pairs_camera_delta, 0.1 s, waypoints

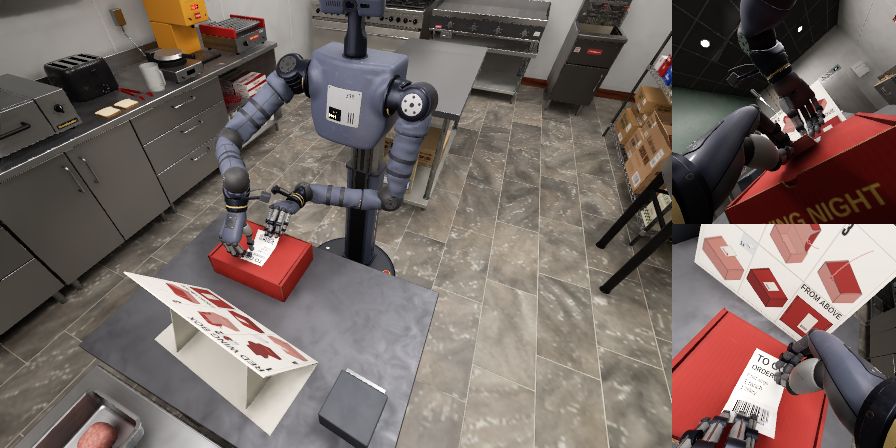R -265 80 959, 21 62 76, -41 76 -51, 3, tips 15 38 124, 21 56 125, 4 56 125, -12 57 122, -28 58 109. L -214 28 1005, -33 92 -22, 18 29 94, 0, tips 15 -40 123, 20 -51 126, 5 -51 125, -13 -47 121, -28 -49 109. Base. Camera 845, 0 -71 -70

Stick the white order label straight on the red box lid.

R: position x=+5 y=+8 z=-1 rotation rx=-1.6 ry=-0.7 rz=-0.2 grip=+1 index index_x=+0 index_y=+0 index_z=+0 middle middle_x=+0 middle_y=+1 middle_z=+1 | L: position x=+0 y=+0 z=+0 rotation rx=+0.0 ry=-0.6 rz=-0.6 thumb thumb_x=+2 thumb_y=-14 thumb_z=-5 index index_x=-1 index_y=+10 index_z=-4 middle middle_x=+0 middle_y=+4 middle_z=-2 ring ring_x=+0 ring_y=+0 ring_z=+0 little little_x=+0 little_y=+0 little_z=+0 | base forward=-1 left=+0 turn_left=+0.0
